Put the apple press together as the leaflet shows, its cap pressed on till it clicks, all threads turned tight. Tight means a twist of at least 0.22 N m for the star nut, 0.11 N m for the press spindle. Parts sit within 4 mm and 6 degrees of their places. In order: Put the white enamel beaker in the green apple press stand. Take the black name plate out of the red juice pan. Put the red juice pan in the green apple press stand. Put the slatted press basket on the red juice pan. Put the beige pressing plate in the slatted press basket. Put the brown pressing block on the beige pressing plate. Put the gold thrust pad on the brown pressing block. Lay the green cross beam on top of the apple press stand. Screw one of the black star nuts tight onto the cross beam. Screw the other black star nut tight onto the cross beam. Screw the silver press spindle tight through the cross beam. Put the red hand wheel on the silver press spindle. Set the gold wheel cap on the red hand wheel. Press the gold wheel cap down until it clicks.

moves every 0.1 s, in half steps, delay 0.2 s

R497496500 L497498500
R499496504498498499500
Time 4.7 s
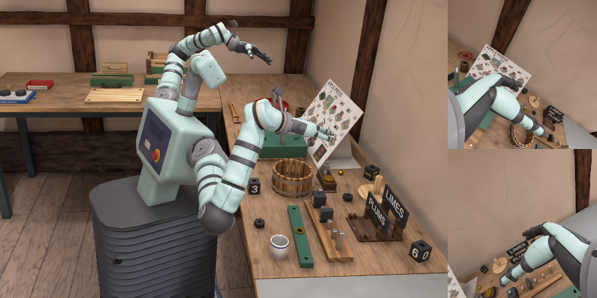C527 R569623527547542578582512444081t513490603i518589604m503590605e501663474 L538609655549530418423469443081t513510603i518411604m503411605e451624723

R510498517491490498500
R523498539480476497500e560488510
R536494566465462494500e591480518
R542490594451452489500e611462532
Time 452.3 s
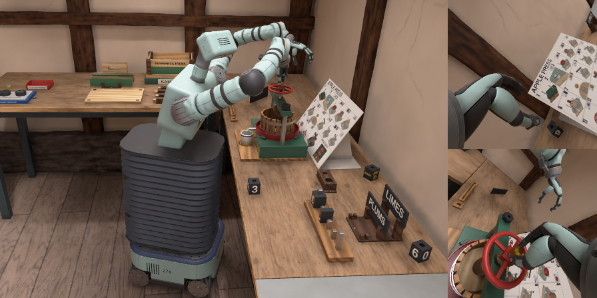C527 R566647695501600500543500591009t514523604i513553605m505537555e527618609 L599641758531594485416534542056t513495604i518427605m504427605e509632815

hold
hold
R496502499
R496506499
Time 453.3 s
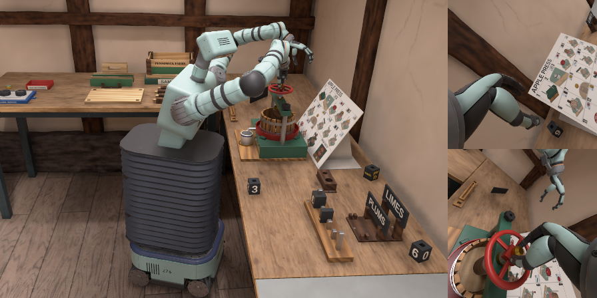C527 R566648695501600500543500590010t513523604i513553606m505537555e528618608 L599641758531594485416534542056t513495604i518427605m504427605e509632815

R497494498t500498500i500502500
R497494498503500500500t500498500i500503500
R497490498511500496500t500495500i500507500m500500501
R496486495519500492500t500491500i500510500m500500504
R497480490526500489500t500494500m500500505
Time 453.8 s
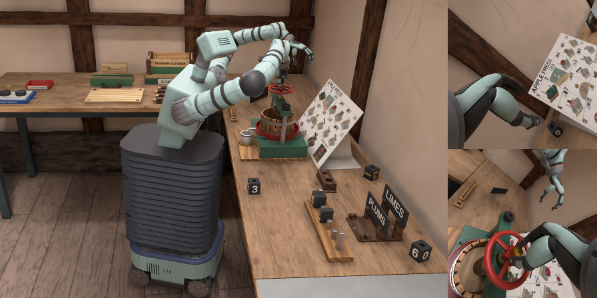C527 R566647696502600502542498591014t513520605i513556606m505537556e527619607 L599641759531594485416534542056t513495604i518427605m504427605e509632815

R496474489532500487500m500500505
R496476492530500487500
R496482495522498491500e493518472
R497488498511498496500
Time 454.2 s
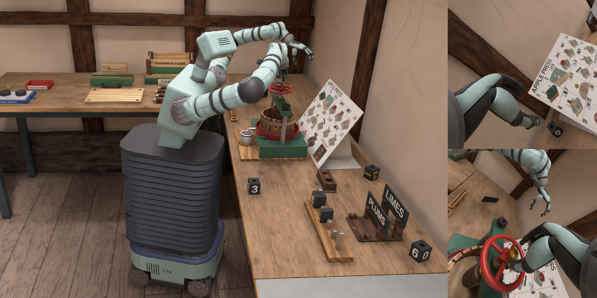C527 R566643695511597522541476588024t513514605i513565606m505536561e525624598 L599641758531594485416534542056t513495604i518427605m504427605e509632815

R498494499504500498500
hold
R497498498
hold
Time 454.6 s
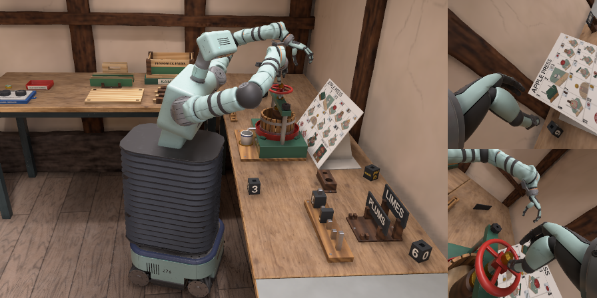C527 R566641695514595529540468586025t513514604i513565606m505536562e524624596 L599641759531594485416534542056t513495604i518427605m504427605e509632815

hold
R497498498
hold
R498498499
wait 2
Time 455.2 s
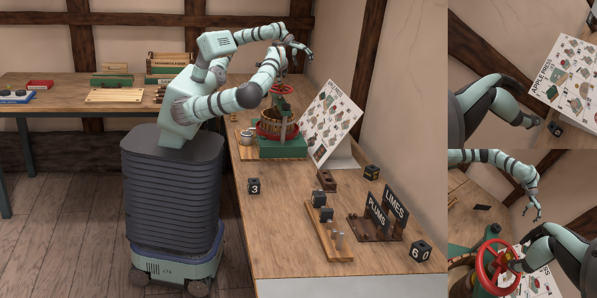C527 R566642695514595529540468586025t513514604i513565606m505536562e524625596 L599641758531594485416534542056t513495604i518427605m504427605e509632815

hold
Rt503501500i500503500m500500501
Rt524514498i501518498m499502515
Rt541533488i504535491m498523538
Rt540549474i506543482m498567537
Rt517556463i507533483m499584512
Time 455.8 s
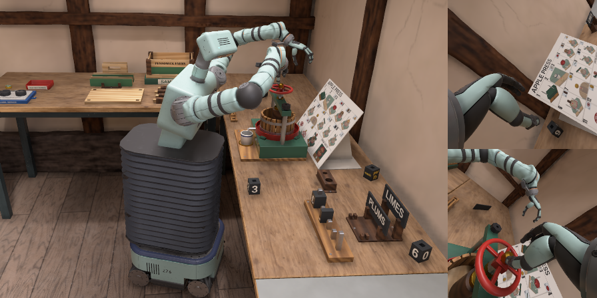C527 R566642695514595529540468586023t536525603i514583604m504539580e525625596 L599641758531594485416534542056t513495604i518427605m504427605e509632815

Rt491547467i506518488m500570485
Rt486529479i504508493
R497498498t495509492i501500500m500510492
Rt498496503i495482513m500485510
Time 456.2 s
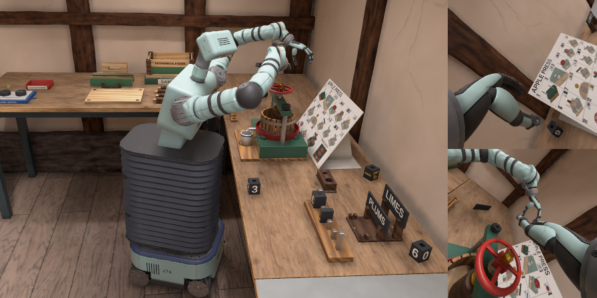C527 R566642695514595529540468586024t551584564i522616587m503626589e525625596 L599641758531594485416534542056t513495604i518427605m504427605e509632815

Rt495482510i492454522m500443517
Rt486471511i494434516m501417491
Rt476463503i498440504m502432465
Rt475467496i500465498m502465459
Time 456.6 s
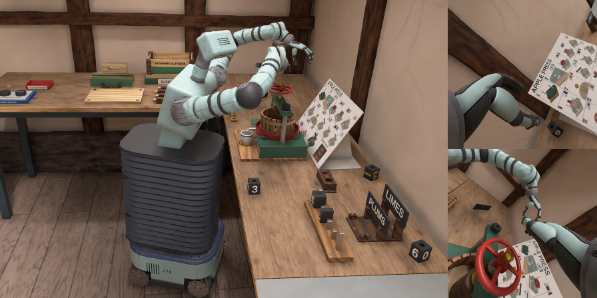C527 R566642695514595529540468586000t546576571i515587604m503590605e525625596 L599641758531594485416534542056t513495604i518427605m504427605e509632815

Rt483480495
Rt490489496i500497499
Rt496497498
R496500499t499499499
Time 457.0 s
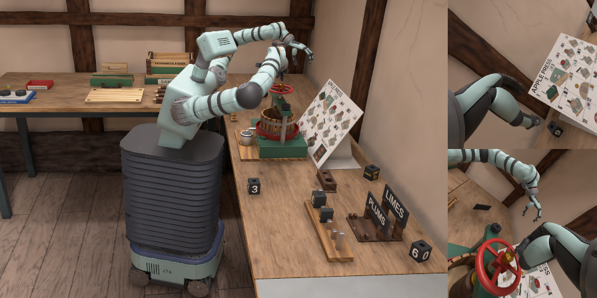C527 R566642695514595529540468586000t522540571i514543605m505537564e524625596 L599641758531594485416534542056t513495604i518427605m504427605e509632815

R497508498t499499499
R497512498
R498514499
R498514499t499501499
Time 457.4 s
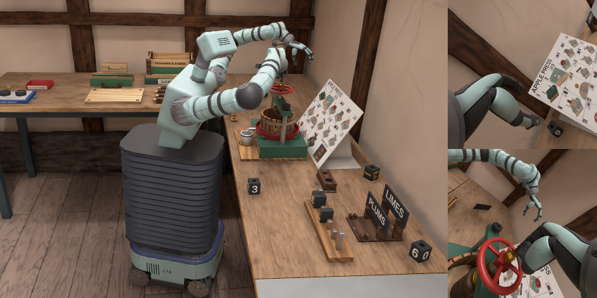C527 R566644695514595529540468586000t518536569i515539604m505536562e525626595 L599641758531594485416534542056t513495604i518427605m504427605e509632815

R495514496
R498520496
R500524497i500502501
R500526497
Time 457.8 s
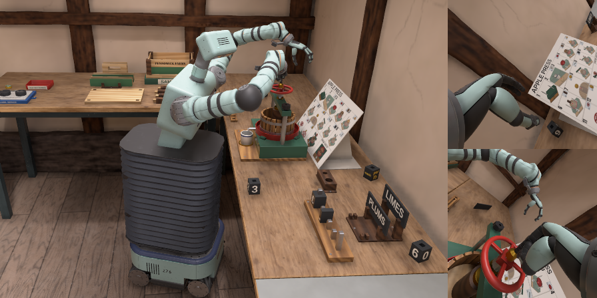C527 R566645694514594530540467585000t517537568i514541605m505536562e525626595 L599640758531594485416534542056t513495604i518427605m504427605e509632815

R500530500
R502532504i500497499
R504532505i501496499
Ri501495499
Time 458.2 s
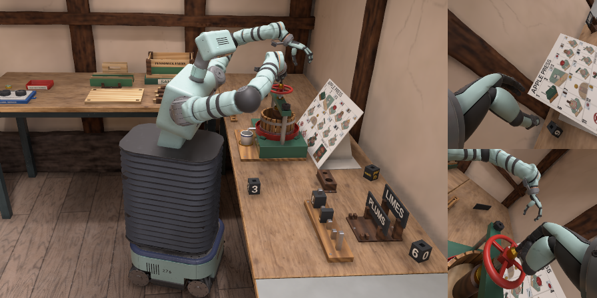C527 R565645693515594531540465585000t517537568i514545606m505536562e524627594 L598640758531594485416534542056t513495604i518427605m504427605e510632815

Ri501494498
Ri501494498
R500522503i501494498
R494508498i501494498
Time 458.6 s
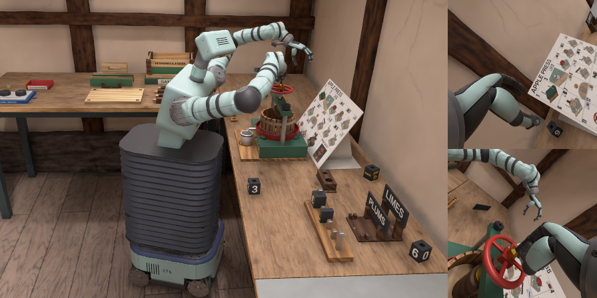C527 R565645693515594532540465585000t517537568i514544606m505536562e524628593 L598641758531594485416534542056t513495604i518427605m504427605e510632815

R476488489
R451464476i501493498
R430448463
R418454456i500501500
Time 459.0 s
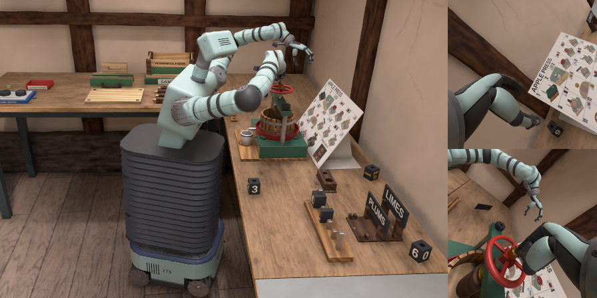C527 R563644692514595530540467586000t517537568i515538604m505536562e523626593 L600641759530594485416534542056t513495604i518427605m504427605e510632815

R416466455
R417474454
R417480454e432492454
R416484452
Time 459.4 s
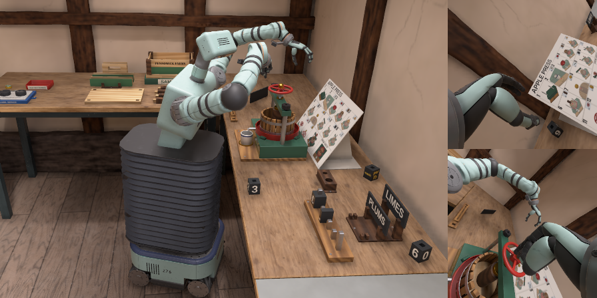C527 R546635683515594530540467586000t517537568i515537604m505536562e512622584 L599640758531594485416534542056t513495604i518427605m504427605e509632815

R416488452
R417492454
R429494462
R447496471
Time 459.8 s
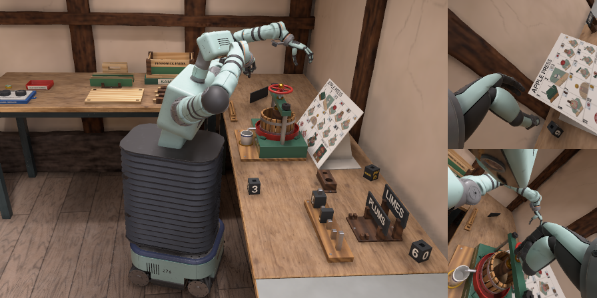C527 R526632671515594530540467585000t517537568i515537604m505536562e492622571 L599640758531594485416534542056t513495604i518427605m504427605e509632815

R467498481
R486498492
hold
hold
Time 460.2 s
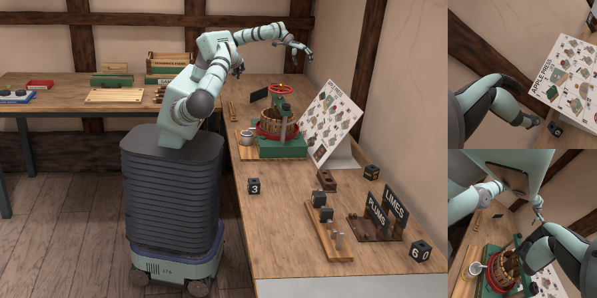C527 R518632667514595529540467586000t517537568i515537604m505536562e484623568 L599640758531594485416534542056t513495604i518427605m504427605e510632815

hold
Ri499503501
Rt500501505i499510503m500500503
Rt499495523i498523505m499501517
Rt497475535i501540502m498524537
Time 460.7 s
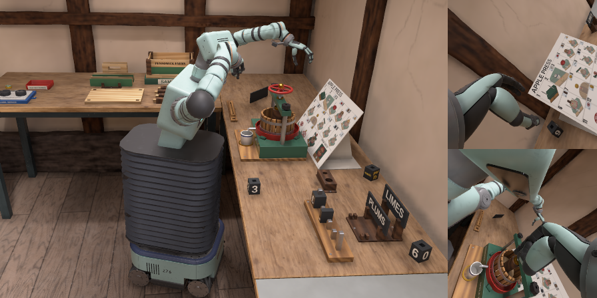C527 R518632667514595529540468586000t517537568i515538604m505536562e484623568 L599641758531594485416534542056t513495604i518427605m504427605e510632815

Rt496455529i502538500m498546538
Ri501530496m499545524
Rt498474501i503518496m500533506
Rt499489498m500516500
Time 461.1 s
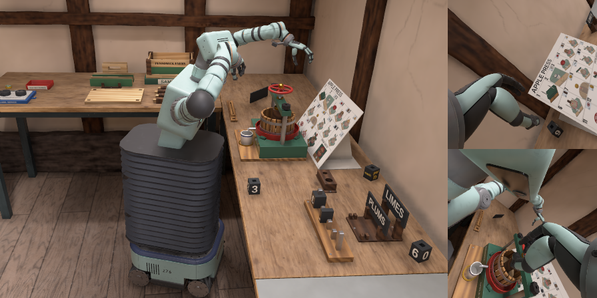C527 R518632667514595529540468586051t514507605i515576608m503566604e484623568 L599641758531594485416534542056t513495604i518427605m504427605e510632815

hold
hold
hold
B500500503
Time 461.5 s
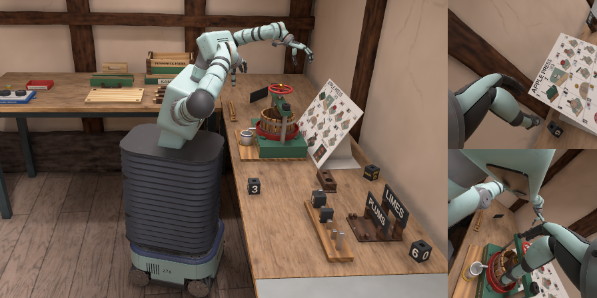C527 R518632667514595529540468586081t512490603i517588605m503589606e484623568 L599641758531594485416534542056t513495604i518427605m504427605e510632815

B498500512
B495500527
B493499543
B491499555
B489499563
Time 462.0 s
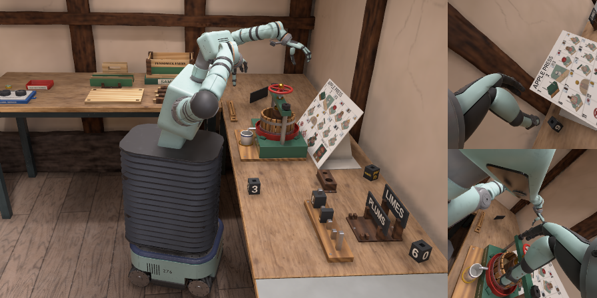C527 R519632671512595530535468588081t512490603i517588605m503589606e492623571 L594641767531594487413534537056t513495604i518427605m504427605e498632820

B488498567
B489498566
B490499561
B491499553
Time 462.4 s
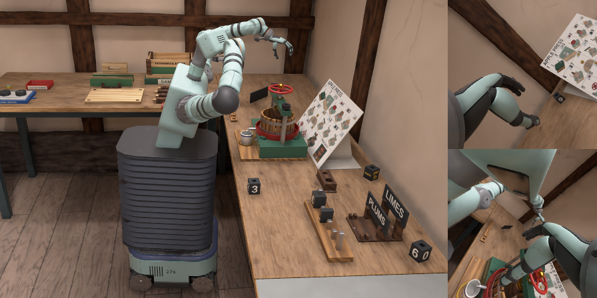C527 R517632684507595532519468593081t512490603i517588605m503590606e507623579 L575641791533594492409534522056t513495604i518427605m504427605e475632826

B493499541
B496500525
B499500510
hold
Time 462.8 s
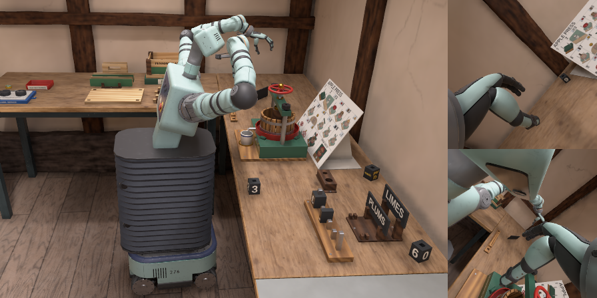C527 R514632695502595532504468595081t512490603i517588605m503590606e521623591 L554641811534594498406534506056t513495604i518427605m504427605e450632828

hold
hold
R494496498
hold
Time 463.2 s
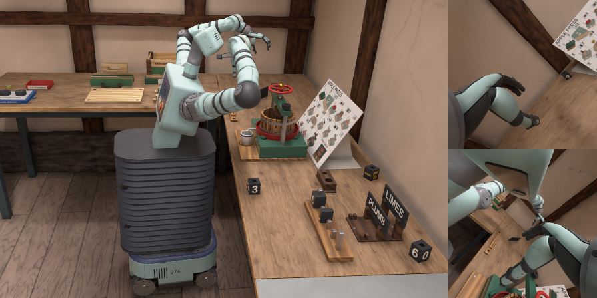C527 R515632696501595532502468595081t512490603i517588605m503590606e523623592 L552641812534594498406534505056t513495604i518427605m504427605e447632829

hold
hold
L500508507503504502500t500495500i500504500m500503500
L500522517506510505500t500490500i500510500m500509500
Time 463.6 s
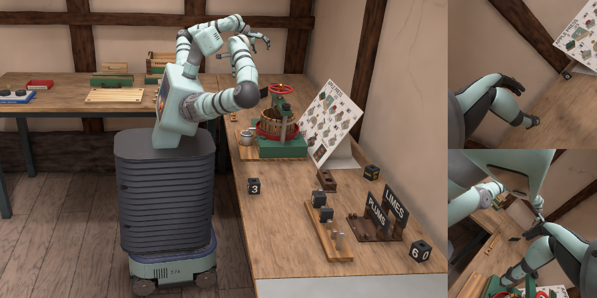C527 R514632696501595532502468595081t512490603i517588605m503590606e523623592 L552641812534594499406534505056t513495604i518427605m504427605e447632829

L501538528508518509500t500496500i500503500m500501500
L503550537512522511500t501490500i499506500m500503500
L505554541514524511500t500497500i500504500m500504500
L503556542514524511500t500496500i500505500
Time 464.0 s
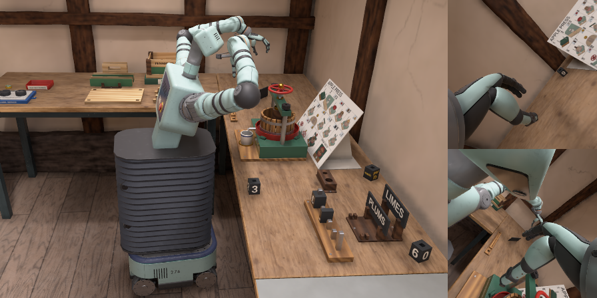C527 R514632696501595532502468595081t512490603i517588605m503590606e523623592 L552646816530595500406530513044t513489604i518433605m504432605e448633829

L503560542514526511500m500505500
L503558542516526509500t500493499i500504499m500502499
L505558544518524509500t500499500i500501500m500502500
L503560542518526509500t500496500i500503500m500502500
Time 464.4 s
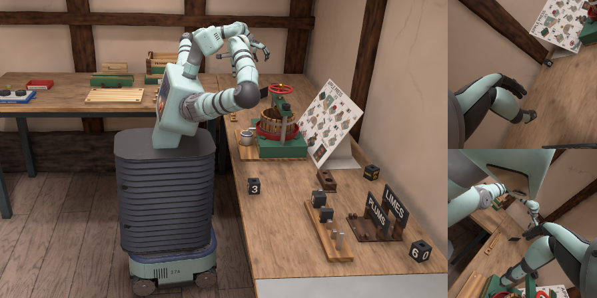C527 R514632696501595532502468595081t512490603i517588605m503590606e523623592 L554659826523597505408520534035t513484604i518437605m504436605e452638831

L505562541520526507500t500503501i500498501m500500501
L505566541518524506500
L502572534516520505500i500498500
L500578527513516502500t500501500
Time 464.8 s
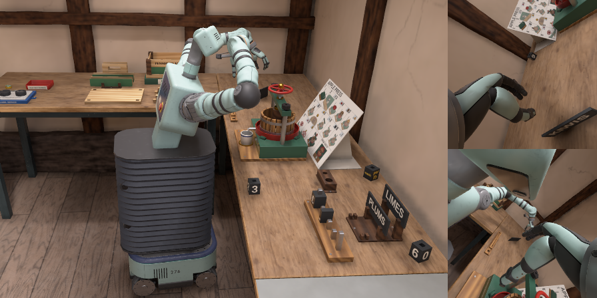C527 R514632696501595532502468595081t512490603i517588605m503590606e523623592 L555674836518597514416508554030t513481604i518440605m504438605e458646833

L500570517509510502500
L498558506504504501500
L498544499
L498534499
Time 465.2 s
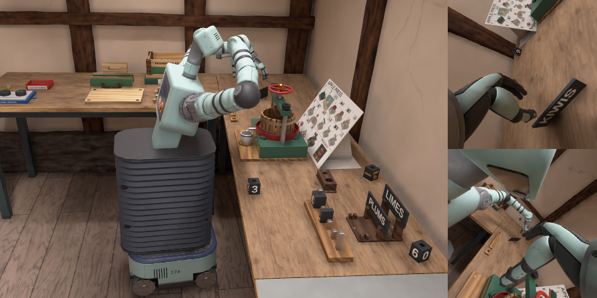C527 R514632696501595532502468595081t512490603i517588605m503590606e523623592 L556692843518596520424500565034t513484605i518438605m504437606e461655835

L498518499
hold
hold
hold
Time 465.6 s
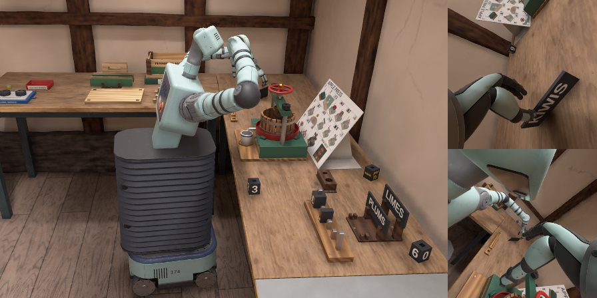C527 R514632696501595532502468595081t512490603i517588605m503590606e523623592 L556699843518596521424500565034t513484605i518438605m504437606e461657835

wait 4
L498512499
L498530499
L498534499
L497530498e504512501
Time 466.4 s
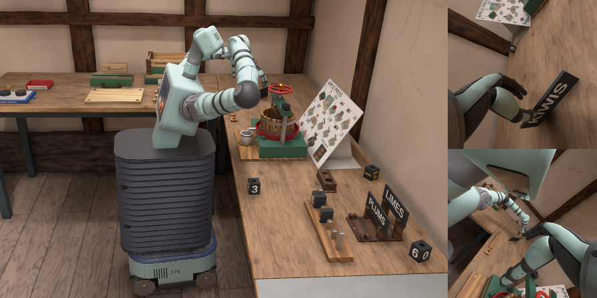C527 R514632696501595532502468595081t512490603i517588605m503590606e523623592 L556702843518596521424500565034t513484605i518438605m504437606e461659835

L497528498e503508500
L497524498
L497512498
hold
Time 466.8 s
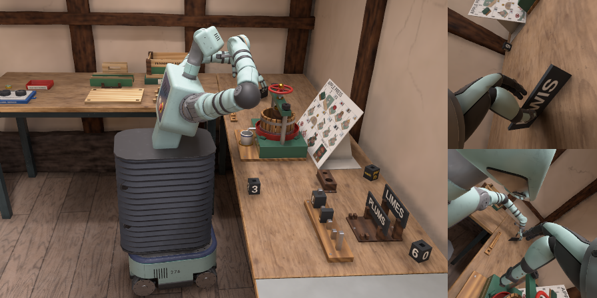C527 R514632696501595532502468595081t512490603i517588605m503590606e523623592 L556708843518596521424500565034t513484605i518438605m504437606e461660835

hold
hold
Lt500494500i500505500m500506500
hold
Lt500494500i500505500m500506499
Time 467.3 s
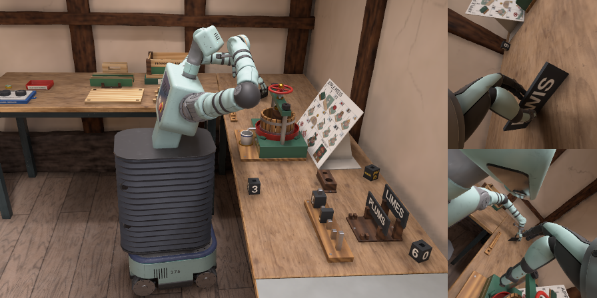C527 R514632696501595532502468595081t512490603i517588605m503590606e523623592 L556711843518596521424500565033t513484605i518438605m504438606e461661835

Lt500495500i500505500m500506499
Lt500495500i500505500m500506500
Lt500495500i500505500
Lt500495500i500505500m500505500
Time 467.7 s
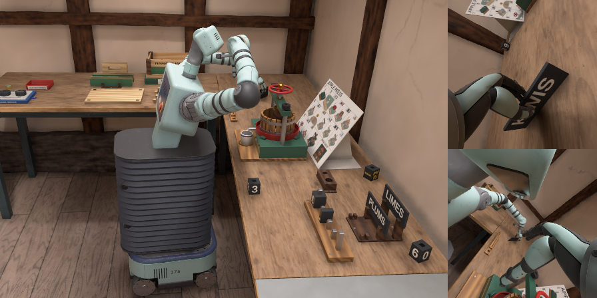C527 R514632696501595532502468595081t512490603i517588605m503590606e523623592 L556710843518596521424500565019t513476605i518444605m504446605e461661835

Lt500495500i500505500m500506500
Lt500495500i500505500m500506500
Lt500494500i500505500m500505500
Lt500499500i500505500m500502500
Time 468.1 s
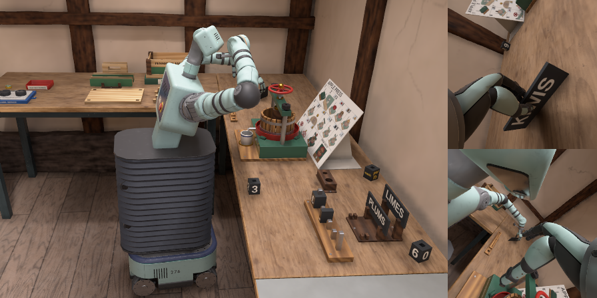C527 R514632696501595532502468595081t512490603i517588605m503590606e523623592 L556710843518596521424500565007t513471605i518450605m504452606e461661835

Li500506500m500501499
Lt500493498i500502499m500503498
Lt501487496i499504498m500504498
Lt501482494i499508496m500505498
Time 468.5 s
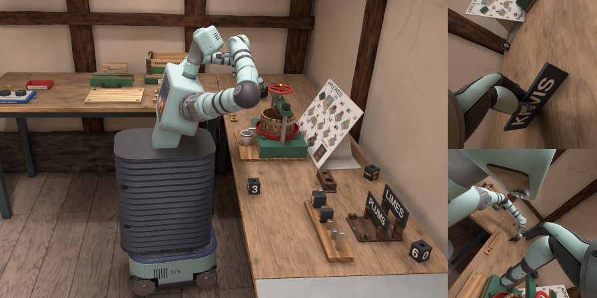C527 R514632696501595532502468595081t512490603i517588605m503590606e523623592 L556710843518596521424500565004t513471605i518455606m504454606e461661835

Li499507496m500505498
hold
hold
Li500509496
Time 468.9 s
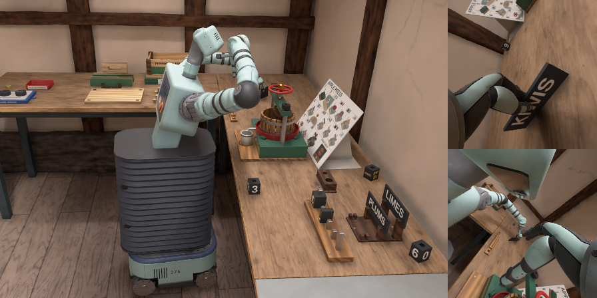C527 R514632696501595532502468595081t512490603i517588605m503590606e523623592 L556710843518596521424500565001t513468605i518455606m504454606e461661835

hold
hold
L499478492500502500500
L500458483500504500500
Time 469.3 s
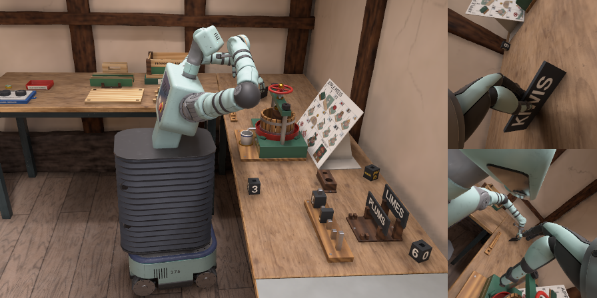C527 R514632696501595532502468595081t512490603i517588605m503590606e523623592 L556710843518596521424500565001t513468605i519454606m504454606e461661835

L501450461500510500500
L503450440500516500500
L505460426500520500500
L505474419500522500500
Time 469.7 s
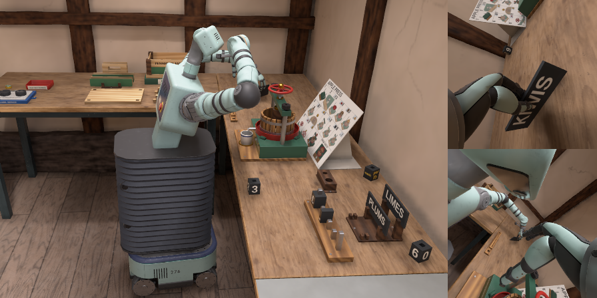C527 R514632696501595532502468595081t512490603i517588605m503590606e523623592 L556704839519596520426500568001t513468605i519454606m504454606e461658835

L505484416500524500500
L503490415500524500500
L504496414498522499500
L506496415498522499500
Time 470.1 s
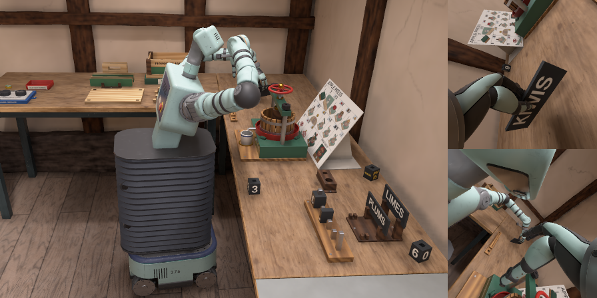C527 R514632696501595532502468595081t512490603i517588605m503590606e523623592 L558698819522596517440499580001t513468605i519454606m504454606e465658835

L505496416500524500500
L505496416500524500500
L503496415499522502500
L503496415499522502500
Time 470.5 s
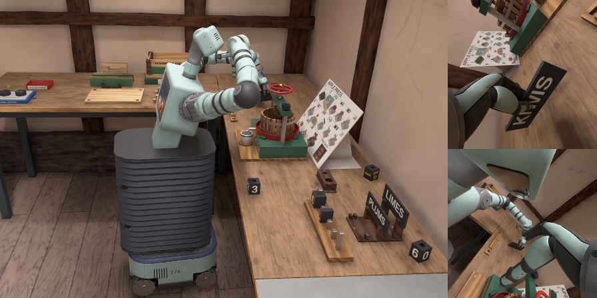C527 R514632696501595532502468595081t512490603i517588605m503590606e523623592 L560698801525596513456499590001t513468605i519454606m504454606e472662833

L505498416498524499500
L505498416498524499500
L505500416500522500500
L505502416500522500500t502485494i498510495m500506497
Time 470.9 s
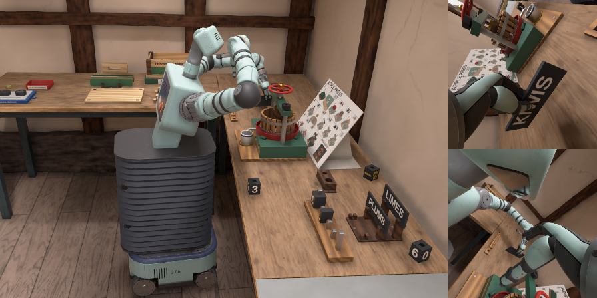C527 R514632696501595532502468595081t512490603i517588605m503590606e523623592 L561698784526596509470499595001t513468605i519454606m504454606e479666831

L504512424500522500500
L503520432500520500500
L501518448498514499500e533516479
L500516463498510499500
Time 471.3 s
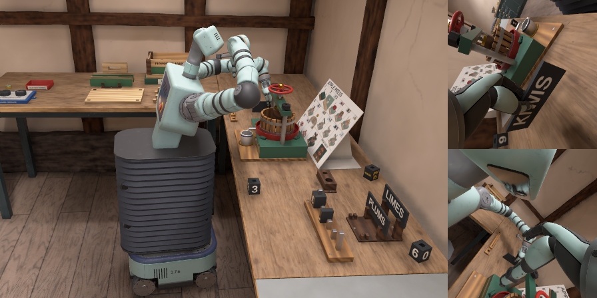C527 R514632696501595532502468595081t512490603i517588605m503590606e523623592 L563701764527596504489499599001t513468605i518454605m503454606e493672825

L500514470500508500500
L500510473500506500500
L499504484
hold
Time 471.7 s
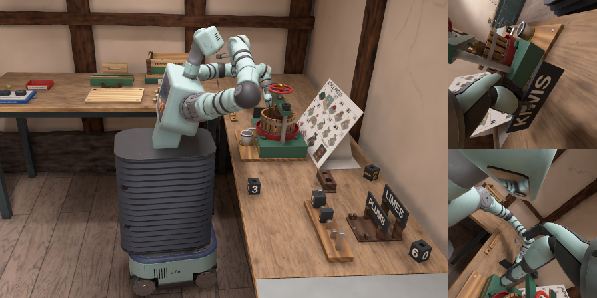C527 R514632696501595532502468595081t512490603i517588605m503590606e523623592 L564705755527596502496499600001t513468605i518454605m503454606e497674822

L497498500
hold
hold
hold
hold
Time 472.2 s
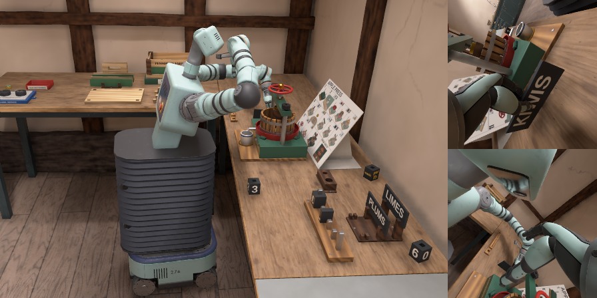C527 R514632696501595532502468595081t512490603i517588605m503590606e523623592 L564705754527596502497499600001t513468605i518454605m503454606e498675821

L499498502
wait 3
L498502499501502496500
L498510499503502492500
L497512498503502492500
